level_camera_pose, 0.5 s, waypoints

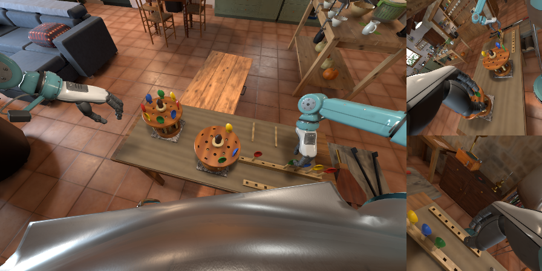R 385 539 229, 10 100 -2, -14 -1 -99, 24, tips 15 27 125, 21 66 126, 4 66 125. L -296 356 286, 0 100 0, -86 0 -50, 28, tips 15 -25 125, 22 -68 126, 4 -68 125. Base. Camera 782, 0 85 52, 100 0 0
R596635307510600498486499401024t500500500i500500500m500500500 L426589321500600500414500450028t500500500i500500500m500500500 B500500500

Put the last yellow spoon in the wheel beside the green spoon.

R633650306524597495477500403024i500501500m500501500 Lt500501500i500501500
